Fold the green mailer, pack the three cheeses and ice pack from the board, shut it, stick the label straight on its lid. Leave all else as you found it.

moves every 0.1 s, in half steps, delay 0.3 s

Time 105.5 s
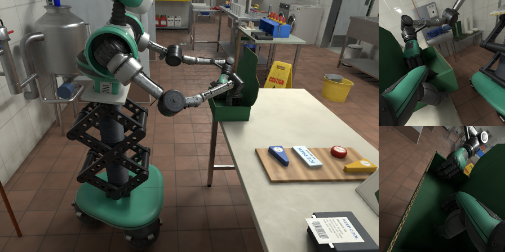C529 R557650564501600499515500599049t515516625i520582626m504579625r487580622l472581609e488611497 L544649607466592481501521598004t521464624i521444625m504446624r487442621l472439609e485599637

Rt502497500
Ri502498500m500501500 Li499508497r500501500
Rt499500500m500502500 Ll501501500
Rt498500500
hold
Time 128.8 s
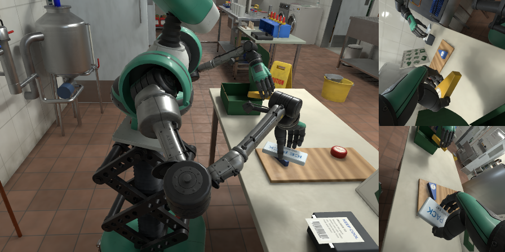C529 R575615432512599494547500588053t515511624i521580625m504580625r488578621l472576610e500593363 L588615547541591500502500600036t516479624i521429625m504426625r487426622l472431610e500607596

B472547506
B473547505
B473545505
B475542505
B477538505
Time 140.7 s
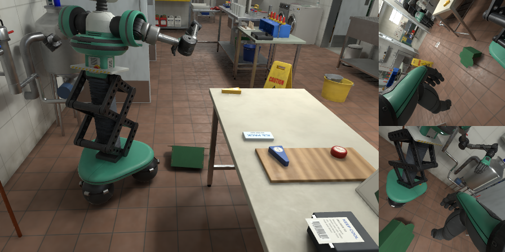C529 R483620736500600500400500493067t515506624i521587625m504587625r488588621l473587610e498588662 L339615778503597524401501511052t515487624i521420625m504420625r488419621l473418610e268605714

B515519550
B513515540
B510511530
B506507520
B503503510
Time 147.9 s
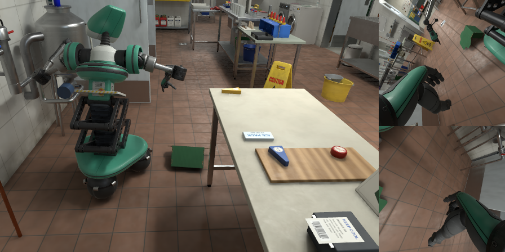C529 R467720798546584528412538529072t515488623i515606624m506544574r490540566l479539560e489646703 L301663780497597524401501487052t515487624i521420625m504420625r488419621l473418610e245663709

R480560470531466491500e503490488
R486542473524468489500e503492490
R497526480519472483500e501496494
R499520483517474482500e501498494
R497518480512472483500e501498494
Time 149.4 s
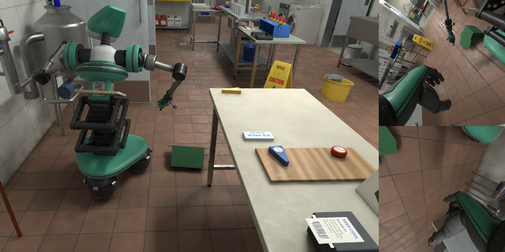C529 R457750778513551585422559477072t515488623i515606624m506544574r490540566l479539560e490643698 L301663780497597524401500487052t515487624i521420625m504420625r488419621l473418610e245663709

R504536424483466485500e500500493
R509536423482470483500e501498494
R514534426482472483500e500498497
R518530428482472483500
R523526434484474482500
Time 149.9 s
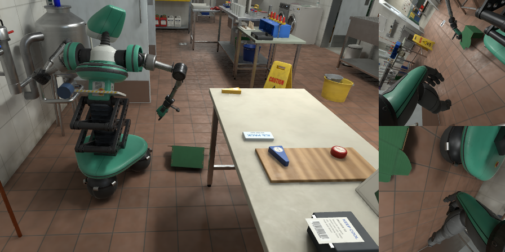C529 R455761758494561579442562447072t515488623i515606624m506544574r490540566l479539560e490642697 L301663780497597524401500487052t515487624i521420625m504420625r488419621l473418610e245663709

R524524439487476483500
R526520445487480483500
R527516449488482484500
R527514456491482485500
R525512460491484485500
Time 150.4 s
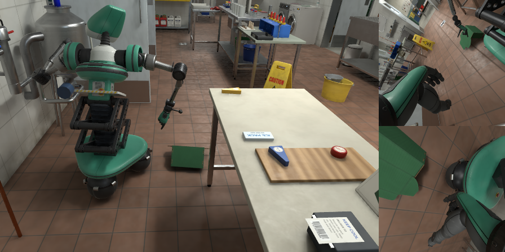C529 R460768740487573567466560428072t515488623i515606624m506544574r490540566l479539560e490642696 L301663780497597524401500487052t515487624i521420625m504420625r488419621l473418610e245663709

R523510467492488486500
R519506473494490489500
R517504477495492491500
R514504482497492492500
R510502490496494495500
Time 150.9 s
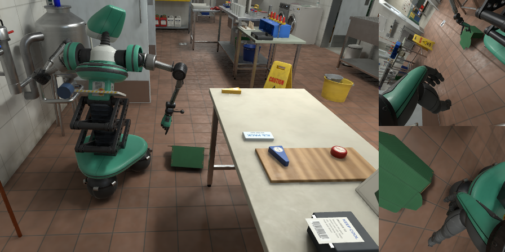C529 R466772729488580559484557419072t515488623i515606624m506544574r490540566l479539560e490641696 L301663780497597524401500487052t515487624i521420625m504420625r488419621l473418610e245663709

R505502494498498497500
R503500498
hold
hold
hold
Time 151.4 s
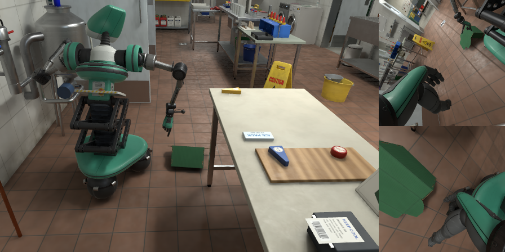C529 R469773726489582556491555417072t515488623i515606624m506544574r490540566l479539560e490641695 L301663780497597524401500487052t515487624i521420625m504420625r488419621l473418610e245663709

hold
hold
R498498501
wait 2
R500514500500498497500t500501500i500499500
R499528498500498493500t500506502i500494502
R496536498498498491500t500511501i500489501
R496538498498500491500t500515501i500485501
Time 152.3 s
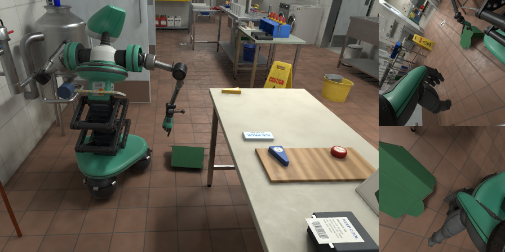C529 R469774726490582556491556417071t515488623i515605624m506544574r490540566l479539560e490642695 L301663780497597524401501487052t515487624i521420625m504420625r488419621l473418610e245663709

R496542498497500490500i500488500
R496542498497500490500t500510500i500490500
R496542498499498488500t500512500i500488500
R496542498500500490500t500512500i500489500
R496542498498502491500t500510500i500496500
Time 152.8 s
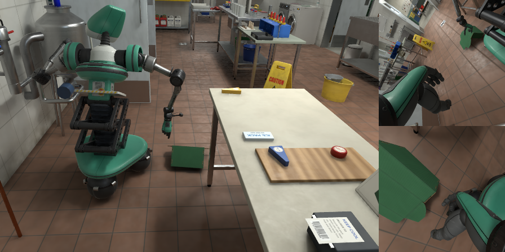C529 R468784725496584555497554416045t515505625i516587626m506544574r490540566l479539560e485654692 L301663780497597524401500487052t515487624i521420625m504420625r488419621l473418610e245663709

R497538500498502491500t500502500i500496500
R499536498500504493500t500502500
R500536503500504493500i500496499
R501538504500504493500t501516497i501483497m500500498r500500498l500501498
R499538506501506492500t500504499i500496499m500499500r500501500l500501500
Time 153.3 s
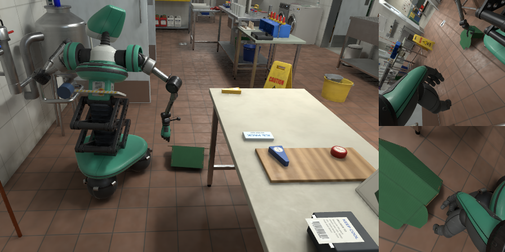C529 R468795725503584554500554416028t515517625i516576626m506544574r490540566l479539560e479665690 L301663780497597524401500487052t515487624i521420625m504420625r488419621l473418610e245663709

R499538506501506492500t499498500i499504501m500500501r500500501
R500536507501506492500t499493501r500500501l500500501
R500532507500504493500
R500526507500504493500
R502520506
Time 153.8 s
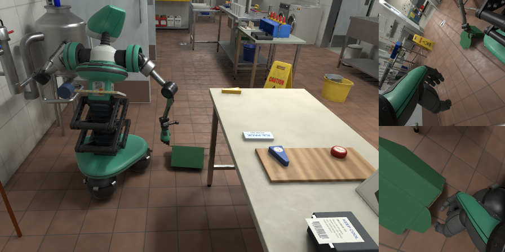C529 R468805726511583554500554416023t515520624i515573625m506543574r490540566l479539560e471676691 L301663780497597524401500487052t515487624i521420625m504420625r488419621l473418610e245663709

R501514502499502496500
R498508501
hold
hold
hold
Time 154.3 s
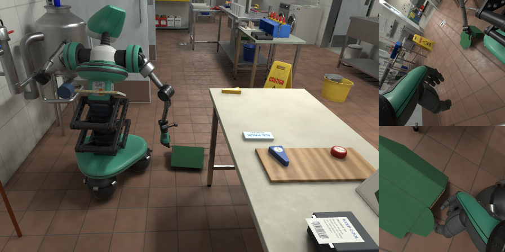C529 R469810728516583553501554416025t515519624i515574626m506544575r490540566l479539560e466681692 L301663780497597524401500487052t515487624i521420625m504420625r488419621l473418610e245663709

R504510505t500502500i500497500
R507520512503500500500t501510499i501490498m500500498r500500499l500500499
R508526517t500503500i500497500m500500499r499500500l501500500
R508528517t501510498i501490498m500500498r500500498l501500499
R508526517502502499500t499497501i499504501m500500501r500500501l500500501
R505522516t499499501i499500501
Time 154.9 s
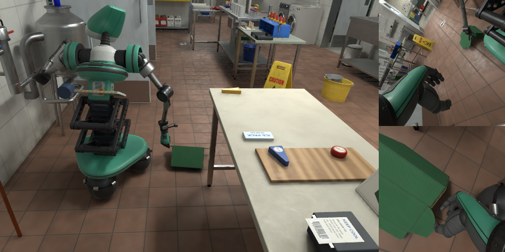C529 R470813729516582554500555416017t515524624i516568625m506544573r490540566l478539559e463683695 L301663780497597524401500487052t515487624i521420625m504420625r488419621l473418610e245663709

R505518516t499501501i499498501r500500501
R503516518t500505500
R506514518t500506500i500495500
R505512516t501506498i501493498r500500499l501500499
R504510515t500501500i500498500r500500499
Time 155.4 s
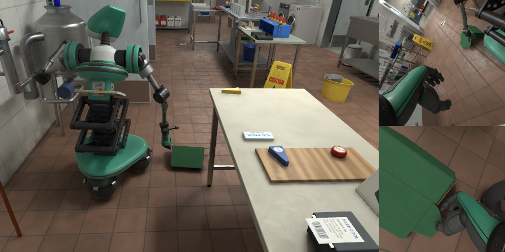C529 R471819734517582555500556417014t515526625i515566626m506543574r490540566l478539560e455688701 L301663780497597524401500487052t515487624i521420625m504420625r488419621l473418610e245663709

R503508513t500500501r500501500
R502504509t500499501r500500501
hold
hold
Rt500504500i501496500
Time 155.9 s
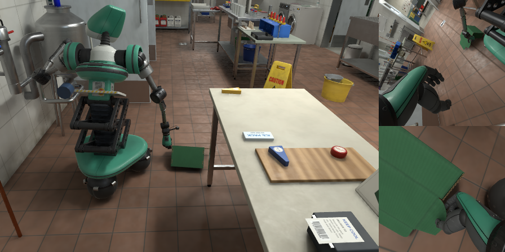C529 R472822738517582555500556417007t515531625i515562626m506544574r490541566l479539559e450691707 L301663780497597524401500487052t515487624i521420625m504420625r488419621l473418610e245663709

Rt500506500i501494500
Ri501494500
Rt500505500i501493500
Rt500505500i501494500
Rt500503500i500496500
Rt500510496i501490496m500500499r500500499
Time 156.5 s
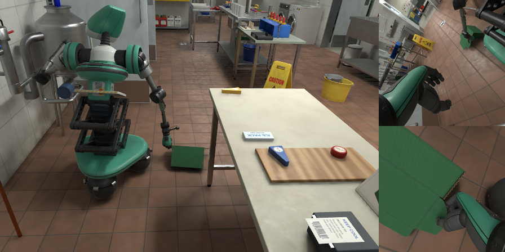C529 R472822738517582555500556417000t515537625i516556626m506544574r490540566l479539559e450691707 L301663780497597524401500487052t515487624i521420625m504420625r488419621l473418610e245663709

Rt501519492i503481492m500500497r500500497l500500498
Rt503527488i505477489
Rt503529488i503482491m500500497r500500497l501500497
Rt503526489i503485492m500500497r500500497
Rt503525489i503483491m500500497r500500497l501500498
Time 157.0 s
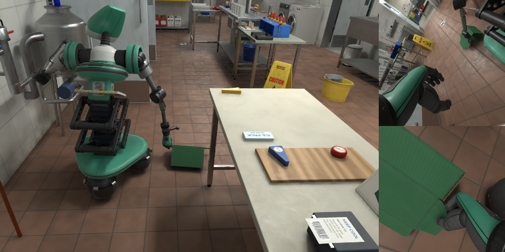C529 R472822738517581555500556417000t515534625i517549625m506544572r490540565l479539558e450691706 L301663780497597524401500487052t515487624i521420625m504420625r488419621l473418610e245663709

Ri503481491m500500497r500500497l500500498
R500496500
R503484500497506500500t502522491m500500497r500500497l500500498
R507470500497514500500
R513458500497520500500t503522491m500500497r500501498l500501498
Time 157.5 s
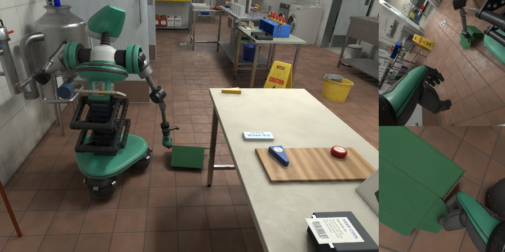C529 R472822738517582555500556417000t515539624i517552625m506544568r490540560l479540555e451691706 L301663780497597524401500487052t515487624i521420625m504420625r488419621l473418610e245663709

R513454500497522500500
R514450502497522500500
R514448502497522500500i504479490m500501499r499501499l500501499
R517446502497524500500
R518448501496524501500
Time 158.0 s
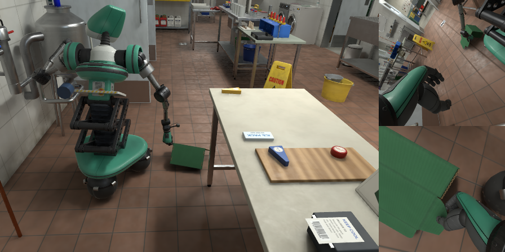C529 R475813738525583551488554417000t515539624i517552625m506544564r491541558l479540552e462684700 L301663780497597524401500487052t515487624i521420625m504420625r488419621l473418610e245663709

R523446500494524502500r500501499
R528446501491524505500
R533444500489526506500
R536442500486526505500
R537440499486526505500
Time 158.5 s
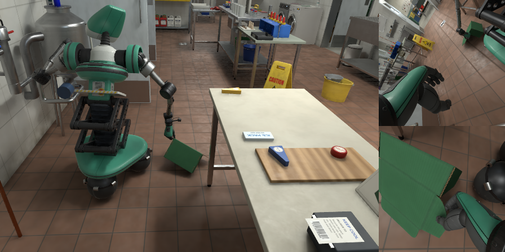C529 R480799738534585542470551420000t516539624i517552625m506545563r490542556l478541551e472675696 L301663780497597524401500487052t515487624i521420625m504420625r488419621l473418610e245663709

R534438499488524507500
R532436498486522508500
R528432501486522508500
R528422504488520507500
R527414502488520507500t498520491r500501499
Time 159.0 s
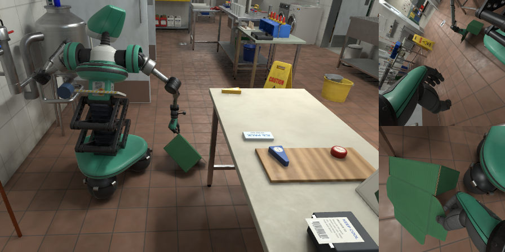C529 R489784737536590524450541424000t518540624i517553625m506545563r490542556l478541551e480664697 L301663780497597524401500487052t515487624i521420625m504420625r488419621l473418610e245663709

R525410503486520508500
R525410503486520508500
R522414503488518507500
R518422501488514507500
R514438502489512506500
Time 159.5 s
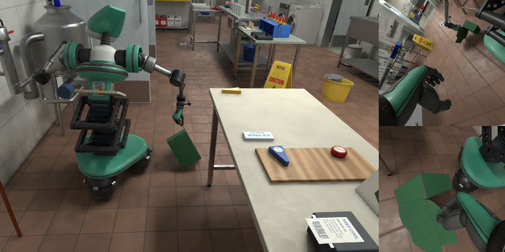C529 R496763737532594508434528431000t518541623i516553626m506545563r490543556l478541551e488649698 L301663780497597524401500487052t515487624i521420625m504420625r488419621l473418610e245663709

R511456501492508503500
R507478500t496518492i504477489
R502492499498502501500
hold
hold
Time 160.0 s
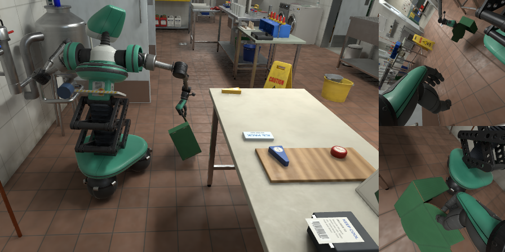C529 R499747737528596497426520436000t518541623i516553626m506545563r490543556l478541551e491639700 L301663780497597524401500487052t515487624i521420625m504420625r488419621l473418610e245663709

hold
hold
R500496500 L499496498
R501490502e500492500 L499490498e499490498
R501482502e498488494 L499480498e500480497
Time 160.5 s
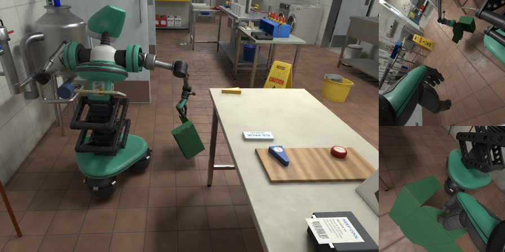C529 R499747737527596496425519437000t517541623i517553626m506545563r490543556l478541551e491639700 L301663780497597524401500487052t515487624i521420625m504420625r488419621l473418610e245663709

R501472502502500499500e496486488 L502472499502500499500e501468494
R500466500e493484485 L500466497e501460492
R500460500e493478485 L499460498e500450490
R498452501e492474486 L499452498e498444491
R500446500e493466485 L500446500501500502500e498440494
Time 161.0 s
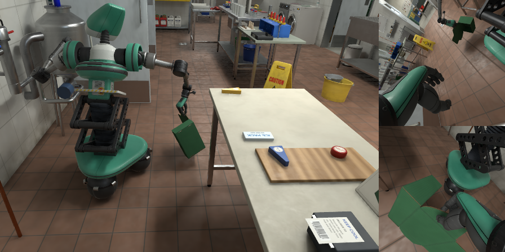C529 R500743738528596497425520437000t517541623i517553626m506545563r490543556l478541551e490636698 L301658780498597525401501487052t515487624i521420625m504420625r488419621l473418610e245657708

R500448500e492466486 L500446500e498440494
R500450500e491468489 L500450500e500442490
R497456500e489472489 L500456500e500444487
R500454500e490468490 L500456500e500444487
R500454500e491468492 L499456498e499444488
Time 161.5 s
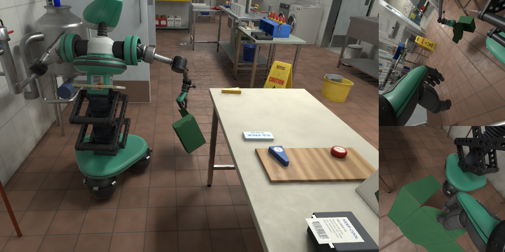C529 R500730738528596498425520437000t517541623i517553626m506545563r490543556l478541551e488627695 L301645780497597525401500487052t515487624i521420625m504420625r488419621l473418610e245641706

R500458500e490468493 L499458498502500499500e500448490
R499462498e491470495 L500460500e500452490
R500460500e491468495 L500462500e502452493
R500460500t496517492i504476488e491468495 L500460500500500500500e501450494
R499464498e490470497 L500464500e502454493
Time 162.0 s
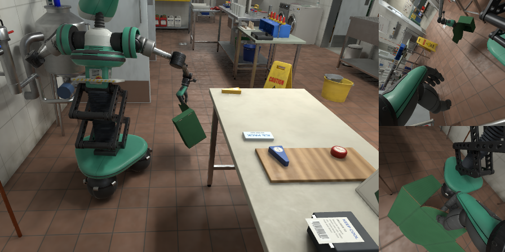C529 R500719738528596497425520437000t517541623i517553626m506545563r490543556l478541551e485619693 L301634780498597526401501487052t515487624i521420625m504420625r488419621l473418610e244627704

R499464498e490468497 L500462500e502454493
R500460500e490466497 L500462500e502454493
R500458500e490464497 L500460500e501452494
R499460498e492464499 L500460500e502452496
R500458500e492464499 L500460500e502454496
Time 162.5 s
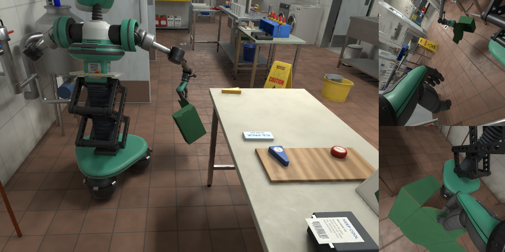C529 R500709738528596497425520437000t516541623i516553626m506545563r490543556l478541551e483611693 L301624780498597526401501488052t515487624i521420625m504420625r488419621l473418610e245615702

R500462500e490466500 L499462498e504456495
R500462500e490466500 L499462498e504456495
R499462498e490464500 L500462500e502456496
R499460498e490464500 L500460500e503454498
R502456499e493460500 L500458500e503454498
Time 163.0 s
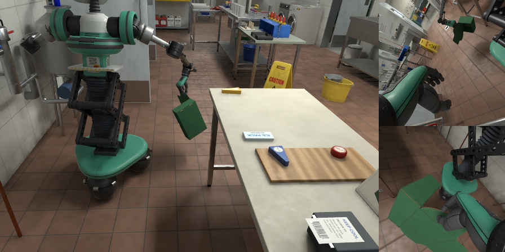C529 R500699738528596497425520437000t516541623i516553625m506545563r490543556l478541551e481602693 L301614780498597526401501487052t515487624i521420625m504420625r488419621l473418610e245603701

R500458500e491460502 L500458500e503454498
R500458500e491460502 L500460500e503454498
R499460498e491462502 L500460500499500498500e503456498
R499458498e491460502 L500460500e503456498
R499456498e491458502 L500456500e503454498
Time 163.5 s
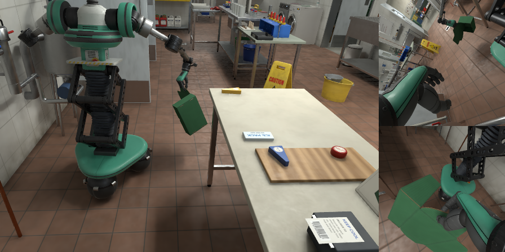C529 R500688738528596497425520437000t516541623i516553625m506545563r490543556l478541551e479592693 L301604780497597526401501488052t515487624i521420625m504420625r488419621l473418610e246591700

R500452500e492456503 L500454500e503452498
R499454498e492456503 L500456500e503452498
R499456498e491456505 L498458501498500501500e502452499
R500454500e491456505 L498456501e502452499
R500456500497500500500e492456506 L500456500e503454498
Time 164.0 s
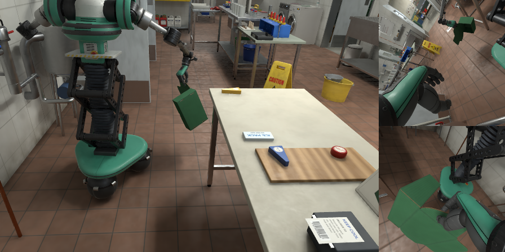C529 R500677737528596497425520437000t516541623i516553625m506545563r490543556l478541551e477581694 L301593780498597525401501488052t515487624i521420625m504420625r488419621l473418610e246579699

R499460498e492460506 L500462500e502458496
R499464498e492462506 L500466500e502460496
R502468499e489464509 L500470500e502460493
R500476500e487470510 L500476500e502466493
R497484500e492480506 L500486500e502478496
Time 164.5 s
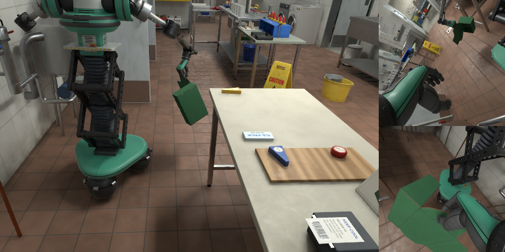C529 R500666737528596496425519437000t516541623i516553625m506545563r490543556l478541551e474571695 L301582780498597524401501488052t515487624i521420625m504420625r488419621l473418610e247568699

hold
R500498500t498518493i505475488
hold
hold
hold
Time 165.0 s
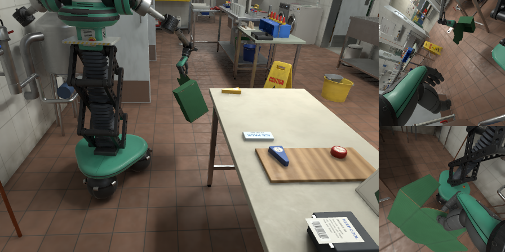C529 R499662737528596496425519437000t516541623i516553625m506545563r490543556l478541551e472566697 L301579780498597524401501488052t515487624i521420625m504420625r488419621l473418610e247563698

L499496498
R496494505
R487492520503498500500
R472484542504496502500
R454476565507494502500e492490526
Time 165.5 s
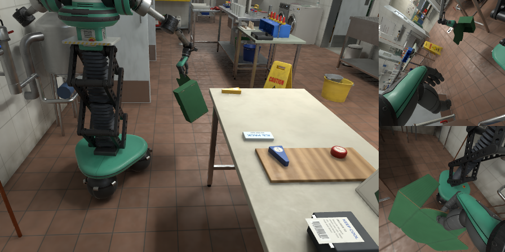C529 R500662737528596496425519437000t515540624i516552626m506545563r490543556l478541551e473566697 L301578780498597524401501488052t515487624i521420625m504420625r488419621l473418610e247563698

R436462590511490504500e491482535
R419448608514486505500e489478541
R403434620516484508500e485474549
R391418627517480509500e481466557
R382398629520478513500e480456559
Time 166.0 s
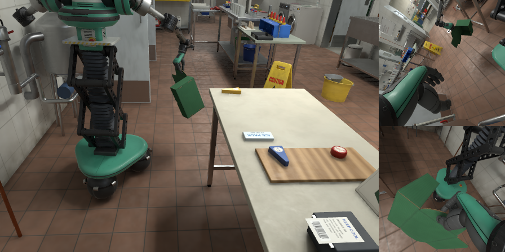C529 R488656753525597504428522434000t515540624i516552626m506545563r490543556l478541551e470563704 L301578780497597524401500488052t515487624i521420625m504420625r488419621l473418610e247563698

R372380626521474514500e477444558
R365364617522470516500e475438560
R360350603523466517500e474432555
R359340586523464520500e475424550
R362332566523464523500e476418544
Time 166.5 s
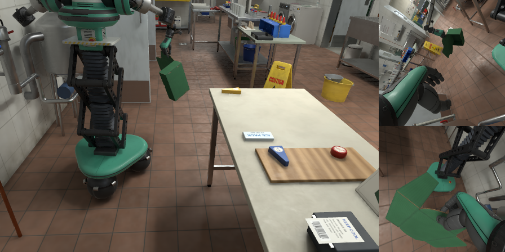C529 R458631786512596525440527425000t515540624i516552626m506545563r490543556l478541551e465551719 L301578780497597524401500488052t515487624i521420625m504420625r488419621l473418610e247563698

R367332547520464525500e474418535
R376336525517464525500e477416526
R386346507516464523500e479418519
R398360493513468523500e485426507
R414378483510472523500e488434504
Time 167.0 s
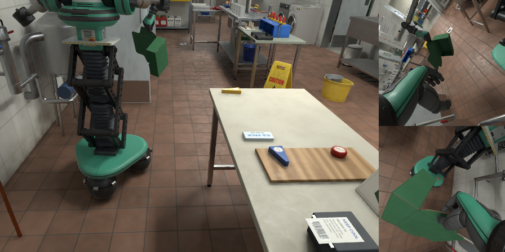C529 R421589805483589542460533414000t515540624i517552625m506545563r490543556l478541551e458531730 L301578780497597524401501488052t515487624i521420625m504420625r488419621l473418610e247563698

R430402478507476520500e490444497
R447422478507482515500e496460495
R465444481504488512500e499472496
R480470487502492506500e497486500
Re499492498
